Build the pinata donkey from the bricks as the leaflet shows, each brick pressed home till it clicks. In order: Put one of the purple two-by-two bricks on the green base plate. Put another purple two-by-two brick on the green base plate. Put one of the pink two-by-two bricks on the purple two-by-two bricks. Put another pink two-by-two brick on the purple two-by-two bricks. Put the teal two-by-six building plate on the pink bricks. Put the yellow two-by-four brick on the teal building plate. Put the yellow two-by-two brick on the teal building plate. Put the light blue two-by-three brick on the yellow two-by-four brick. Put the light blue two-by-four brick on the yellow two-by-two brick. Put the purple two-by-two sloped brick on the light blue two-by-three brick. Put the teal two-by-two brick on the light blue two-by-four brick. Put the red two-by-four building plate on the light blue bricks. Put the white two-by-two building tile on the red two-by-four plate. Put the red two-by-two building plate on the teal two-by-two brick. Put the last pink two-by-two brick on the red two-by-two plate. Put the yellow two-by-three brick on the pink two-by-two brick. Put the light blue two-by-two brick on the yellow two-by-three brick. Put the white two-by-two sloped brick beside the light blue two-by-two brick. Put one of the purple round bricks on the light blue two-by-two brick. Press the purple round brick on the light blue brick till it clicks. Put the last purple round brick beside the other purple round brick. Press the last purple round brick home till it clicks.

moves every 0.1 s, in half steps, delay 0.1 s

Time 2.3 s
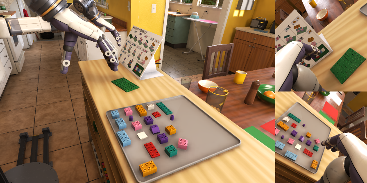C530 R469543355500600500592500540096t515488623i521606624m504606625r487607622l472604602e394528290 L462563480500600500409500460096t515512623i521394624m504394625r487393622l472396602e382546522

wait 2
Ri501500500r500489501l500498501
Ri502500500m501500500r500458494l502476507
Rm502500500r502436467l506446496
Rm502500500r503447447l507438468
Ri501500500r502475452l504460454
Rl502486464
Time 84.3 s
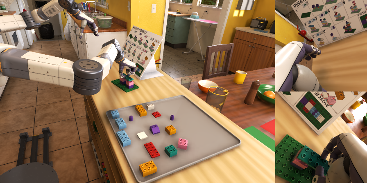C530 R486610482500600500575500566008t518531606i518563608m506544568r490541560l479540555e459564383 L424563528500600500431500428096t515512623i521394624m504394625r487393622l472396602e334546536

R500510500
hold
hold
R500502500
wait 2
R500510500
R500520500
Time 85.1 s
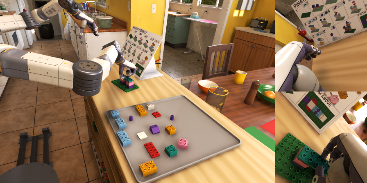C530 R486612482500600500574500567008t518531606i518563607m506544568r490541560l479540555e459565382 L424563528500600500431500428096t515512623i521394624m504394625r487393622l472396602e334546536

R500528500
R500534500
R501542502t499502500i500496500
R501550502t500503500m500500499r500501499
Rm500500498r500501498l500500499
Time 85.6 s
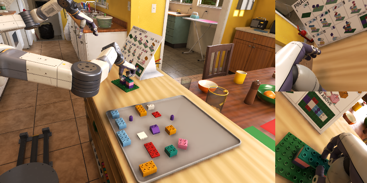C530 R486613482501600502574498567008t518531605i518564606m506544568r490541560l479540555e458566382 L424562528500600500431500428096t515512623i521394624m504394625r487393622l472396602e334546536

R503542501i500495500l500501498
R503524501m500501498r500501498
R503506501
R501502502i501495500
R500502500
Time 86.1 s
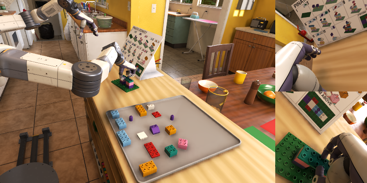C530 R486613482501600501574499567008t518531606i518563607m506545565r490543558l478541553e458566382 L424563528500600500431500428096t515512623i521394624m504394625r487393622l472396602e334546536

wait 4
R500502500t500502499i500498499
Rt500501500i500500501
R500500500t500498500i500502500
R500498500
R500488500t500498500
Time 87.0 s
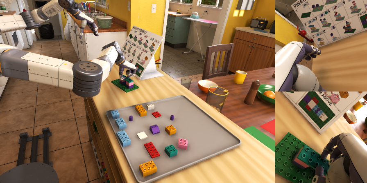C530 R486613482500600500574500567009t518530606i518563607m506545565r490543558l478541553e459565382 L424563528500600500431500428096t515512623i521394624m504394625r487393622l472396602e334546536

R501474502
R500464500m500499504r500500502l500499502
R500464500m500499506r500497504l501497503
R500476500m500499507r500497504l501498504e503484501
Ri499501500m500500505r500499503
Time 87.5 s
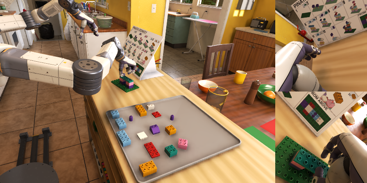C530 R486607482500600500574500567011t518529606i518565607m506544570r490541561l479539555e459563382 L424563528500600500431500428096t515512623i521394624m504394625r487393622l472396602e334546536

Rm500500503r500500502l500500502
Rm500500502r500500502l500500502
Rr500500502
Rt500499501i500501502m500500501
Rt500493509i499509511m499501512
Rt501480517i501523518m498513534r500500501
Rt500470517i504534514m499543548l500500501
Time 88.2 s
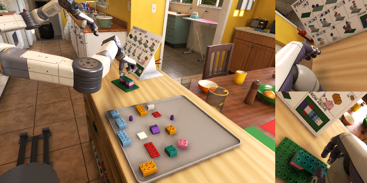C530 R486606482500600500574500567014t518527609i517568611m506543576r490540564l479539558e459562382 L424563528500600500431500428096t515512623i521394624m504394625r487393622l472396602e334546536

Rt499469509i505530505m500558539r500500501
Rt498478501i506517499m502545518r500500501
Rt497488498m502526502
Rm501511499
hold
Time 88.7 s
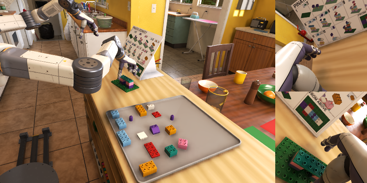C530 R486606482500600500574500567096t517490624i523605624m506599626r490540566l478539559e459562382 L425563528500600500431500428096t515512623i521394624m504394625r487393622l472396602e334546536

hold
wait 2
R501498497t500502501i500499501m500499500
R503490493500502500500t500517501i500485501m500488500
R504480485i500485501
R509474470500506500500m500488500
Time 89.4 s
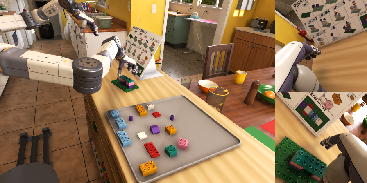C530 R486606482500600500574500567096t515492624i524602625m506603625r490540566l478539559e459562382 L425563528500600500431500428096t515512623i521394624m504394625r487393622l472396602e334546536

R513476455500508500500t500511500i500491499m500488500
R520480436500512500500t500514500i500488500m500488500
R524484424500512500500t500514500i500488500m500488500
R525490416498512501500t500505500i500489500m500488500
R526494413498510501500t500502500i500495500m500495500
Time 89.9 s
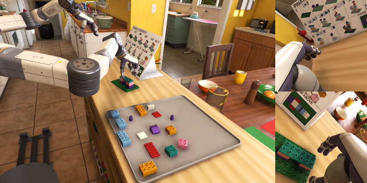C530 R490600470501600500579499561051t515516624i524581625m506583625r490540566l478539559e459559372 L425563528500600500431500428096t515512623i521394624m504394625r487393622l472396602e334546536

R525498416500510500500t500502500i500496500m500495500
R527500415500510500500t500504500
R527504415500512500500t501516497i499492499m500491498r500500498l501501498
R526506413500512500500t500505499i500497499m500497499r499500500l501500500
R525510416500512500500t500498500i500501500m500501500r500500501
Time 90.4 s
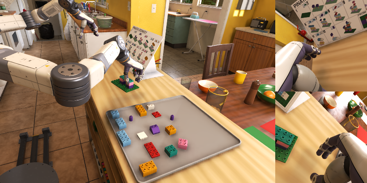C530 R496600450500600500584500554037t515522624i523573625m506574625r490540565l478539559e455557355 L424563528500600500431500428096t515512623i521394624m504394625r487393622l472396602e334546536

R527512415500510500500m500503501
R525516416498510501500m500502501l500500501
R527518417500510500500
R524522424500512500500
R521526431500510500500
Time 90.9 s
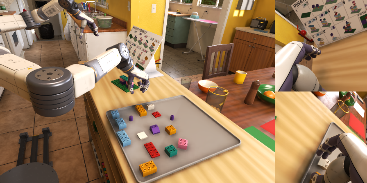C530 R502603430500600500589500546039t515520624i523574625m506574625r490540566l479539560e448554341 L425563528500600500431500428096t515512623i521394624m504394625r487393622l472396602e334546536

R517530446500510500500
R513532455500508500500
R508530473500506500500
R505528482
hold
